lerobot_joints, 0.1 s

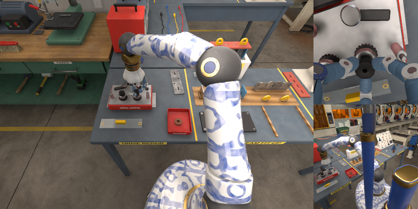R joints -10 45 49 78 -34 71 -172, 482 342 963, 1 1 -100, -60 -80 -2, 20, tips 0 -19 146, 15 9 146, -16 9 145. Torso joints 507. Base. Camera 13 163 1522, 58 10 -81, 17 -99 0
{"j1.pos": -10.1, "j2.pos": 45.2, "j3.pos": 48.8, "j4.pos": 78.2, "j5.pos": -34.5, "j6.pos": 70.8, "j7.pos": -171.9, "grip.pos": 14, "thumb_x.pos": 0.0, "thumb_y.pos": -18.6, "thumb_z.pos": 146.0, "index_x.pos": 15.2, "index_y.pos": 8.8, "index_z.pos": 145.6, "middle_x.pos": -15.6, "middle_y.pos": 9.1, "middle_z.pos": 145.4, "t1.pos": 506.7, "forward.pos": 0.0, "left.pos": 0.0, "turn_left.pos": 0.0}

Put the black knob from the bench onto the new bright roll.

{"j1.pos": -10.1, "j2.pos": 45.4, "j3.pos": 48.7, "j4.pos": 78.6, "j5.pos": -34.7, "j6.pos": 70.2, "j7.pos": -171.8, "grip.pos": 4, "thumb_x.pos": 0.0, "thumb_y.pos": 2.2, "thumb_z.pos": 135.1, "index_x.pos": -7.0, "index_y.pos": -6.8, "index_z.pos": 129.6, "middle_x.pos": 5.6, "middle_y.pos": -5.7, "middle_z.pos": 131.4, "t1.pos": 506.7, "forward.pos": 0.0, "left.pos": 0.0, "turn_left.pos": 0.0}
